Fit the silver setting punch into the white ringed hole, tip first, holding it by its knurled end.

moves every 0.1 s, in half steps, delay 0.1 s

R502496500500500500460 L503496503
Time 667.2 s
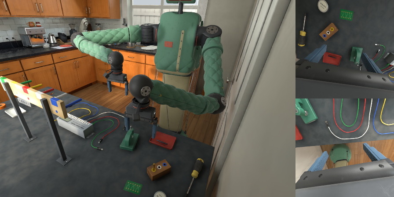C529 R451612467500600500406500535110e366545559 L491613374500600500406500535110e592605434

R506498493498498502460 L473488502496502509500e488480489
R512502480496492501460 L423474504491504525500e487456475
R523508460494488501460 L398456498485506533500e477452475
R534512436491488502464 L400438490482506535500e462466488
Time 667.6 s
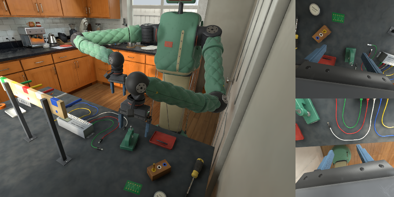C529 R452613464500600498405500531061e366545557 L480609375490599496407492537110e592601431

R543516415489486502500 L422416483483504531500e457470491
R549518406487484501500 L451398479485502521500
R550518402487484503500 L474386478485502513500
R552516401487482503500 L484380478484502509500
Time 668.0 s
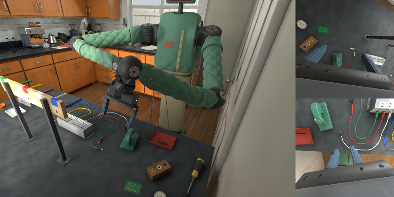C529 R461617445499600490402501521035e371549541 L465591370472595485411480541110e587593428

R550520402487482501500 L492384480484500507500
R549524404487484501500 L494382482486500507500
R543528415487484501500 L495392487489500506500
R539532427487484501500 L498404489489500504500
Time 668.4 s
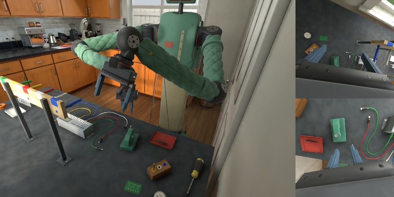C529 R471623424500598483400501508035e380553523 L463567366467591475412480544110e582582423

R526534448487486501500 L499428494491500504500e488456487
R514530472489488502500 L500450498493500503500e492470492
R509522488491490502500 L502468500496500501500
R505510497
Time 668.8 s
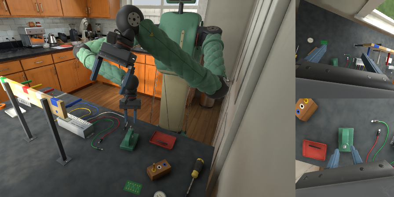C529 R475630414501597475400500498035e386558516 L462554364465589469413481545110e581573420

R502504500
R502500500e506502493
Re506498491 L504496501
L504496501
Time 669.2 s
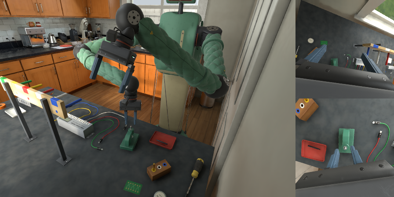C529 R476631414501597474400500497035e386558515 L462553364465589469413481545110e581572420

hold
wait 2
R503494503 L505494503
hold
R504494501 L505494503
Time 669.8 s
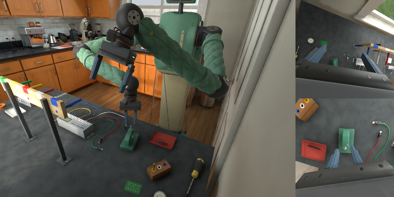C529 R476631414501597474400500497035e386558515 L462553364465589469413481545110e581572420

R504496501
hold
hold
R502506500
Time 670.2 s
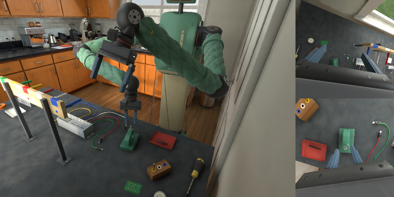C529 R476631414501597474400500497035e386557515 L463553364465588469413481545110e581572420

R504518501
R504526501
R502526500
R502524500
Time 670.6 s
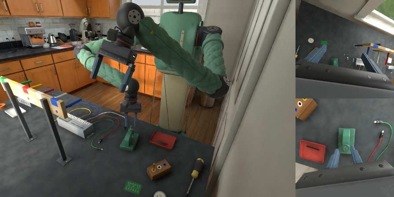C529 R476635413501597474400500497035e387559515 L463553364465588469413481545110e581572420

R503520503
R503510503
hold
hold
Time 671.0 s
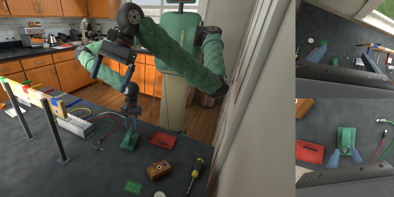C529 R476639413501597474400500497035e387562515 L463553364465589469413481545110e581572420

R502496500500500500464
hold
hold
hold
hold
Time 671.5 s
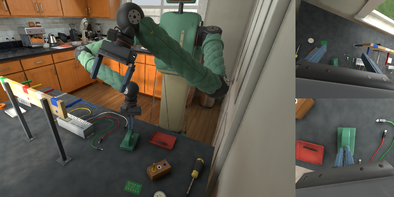C529 R476639413501597474400500497007e387561515 L463553364465588469413481545110e581572420

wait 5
R506498501
hold
hold
R506486501
R506472501 L503496503
R506458501
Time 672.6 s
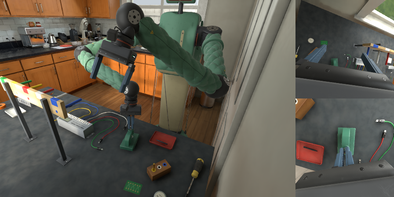C529 R476638413500597474400500497007e387561515 L463553364465589469413481545110e581572420

R506450501
R506446501
R506446499
R513448486
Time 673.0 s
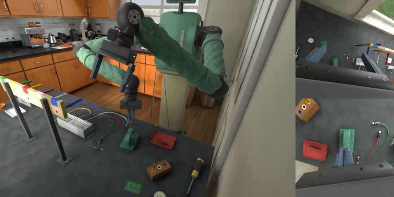C529 R476628413501597474400500497007e387557515 L463553365465588469413481545110e581572420

R525452471500498500500
R542470448500494500500
R557486426500490500500 L504498499
R565496418500486502500
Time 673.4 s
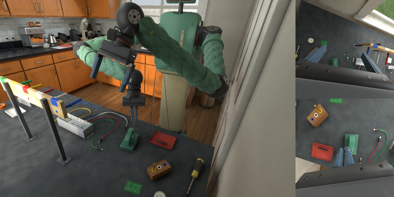C529 R481621407502597474400500495007e390553508 L463553365465588469413481545110e581572420

R568496414498484502500
R565496416498484500500 L503494505
R565496418498482500500
R565496416498480500500 L501494504
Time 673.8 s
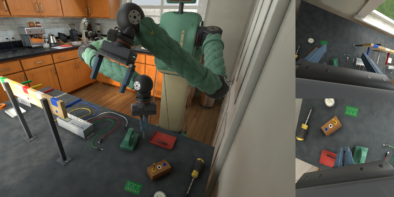C529 R496621386505597475402500482007e404554493 L463553364465589469413481545110e581572420

R565498418500482500500
R563506419500482500500
R559520425498482502500
R540540449498484502500
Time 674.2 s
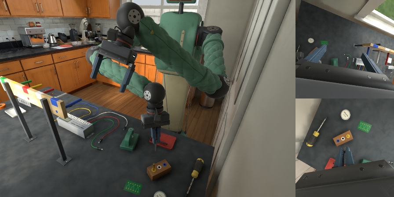C529 R509622368508597476405500469007e421554479 L463553364465588469413481545110e581572420

R522554476498484500500
R505550495498488500500
R500536502498494500500
R500518502
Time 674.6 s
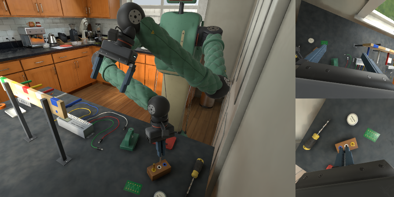C529 R514633363510597476409500459007e430559474 L463553364465588469413481545110e581572420

R499510504500498500500
R502502502
L502498502
hold
